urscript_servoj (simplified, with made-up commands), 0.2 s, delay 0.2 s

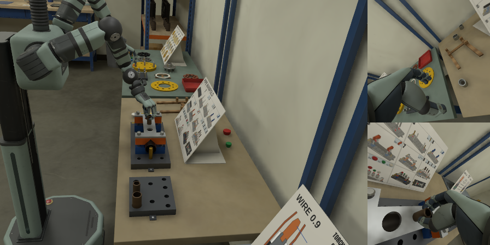R joints 119 -11 41 101 66 1 61, 498 -90 156, 6 0 -100, 69 -72 4, 15, tips 12 25 104, 20 52 105, 4 52 105, -9 37 47. L joints 158 14 -38 129 -13 12 -14, 409 429 252, 0 0 -100, -91 -41 0, 62, tips 13 -2 105, 20 -77 106, 6 -77 105, -8 -34 55. Torso joints 820. Base. Camera 398 -1370 808, 18 87 -46, 98 -16 8
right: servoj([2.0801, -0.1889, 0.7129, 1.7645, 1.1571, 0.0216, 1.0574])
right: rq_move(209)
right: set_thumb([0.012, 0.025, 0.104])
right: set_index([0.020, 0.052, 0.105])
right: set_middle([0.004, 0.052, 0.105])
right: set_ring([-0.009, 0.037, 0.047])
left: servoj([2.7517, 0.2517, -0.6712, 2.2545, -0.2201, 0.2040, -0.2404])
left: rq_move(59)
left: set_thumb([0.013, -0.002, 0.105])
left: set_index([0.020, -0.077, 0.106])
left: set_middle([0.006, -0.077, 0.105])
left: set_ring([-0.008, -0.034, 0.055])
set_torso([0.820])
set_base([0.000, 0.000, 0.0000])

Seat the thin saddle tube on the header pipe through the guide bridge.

right: servoj([2.0637, -0.1946, 0.7039, 1.7560, 1.1529, 0.0299, 1.0599])
right: rq_move(255)
right: set_thumb([0.013, 0.034, 0.101])
right: set_index([0.019, 0.046, 0.103])
right: set_middle([0.005, 0.048, 0.103])
left: set_index([0.020, -0.076, 0.106])
